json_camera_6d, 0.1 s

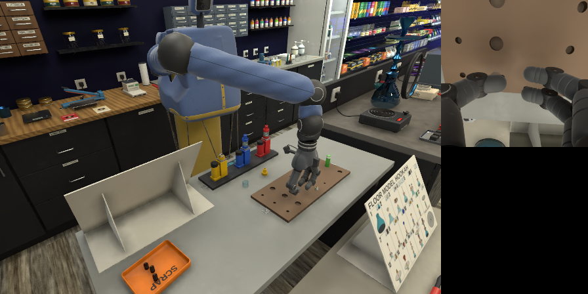R 299 157 907, 4 87 48, 76 -34 55, 20, tips 0 -22 159, 15 21 161, -15 21 160. Base. Camera 640, -5 -88 -48
{"arm": {"position": [0.299, 0.157, 0.907], "rotation": [-0.644, -0.345, 0.683, 0.764, -0.340, 0.548], "gripper": 0.020, "thumb": [0.000, -0.022, 0.159], "index": [0.015, 0.021, 0.161], "middle": [-0.015, 0.021, 0.160]}, "base": [0.000, 0.000, 0.000]}

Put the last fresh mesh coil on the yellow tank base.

{"arm": {"position": [0.347, 0.145, 0.925], "rotation": [-0.638, -0.343, 0.689, 0.768, -0.337, 0.544], "gripper": 0.020, "thumb": [0.000, -0.021, 0.159], "index": [0.015, 0.020, 0.161], "middle": [-0.015, 0.020, 0.160]}, "base": [0.000, 0.000, 0.000]}
